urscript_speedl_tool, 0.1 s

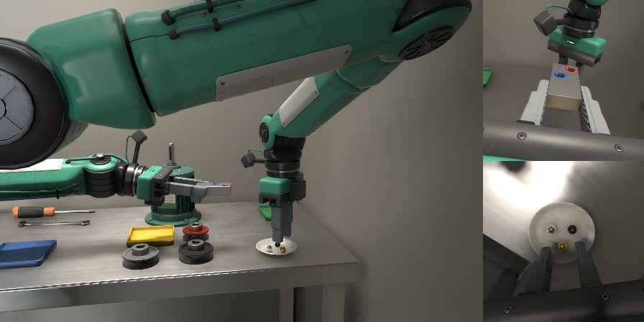R 82 283 748, 1 100 -1, 53 0 85, 28. L -83 195 771, 99 13 -1, -1 0 -100, 36. Camera 327, 0 18 98, 100 0 0

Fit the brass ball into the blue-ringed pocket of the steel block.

speedl(in_tool([-0.008, -0.015, 0.026, -0.05, 0.04, 0.01]), a=5) # right
rq_move(209) # right
speedl(in_tool([0.000, 0.000, 0.000, 0.00, 0.00, 0.00]), a=5) # left
rq_move(252) # left
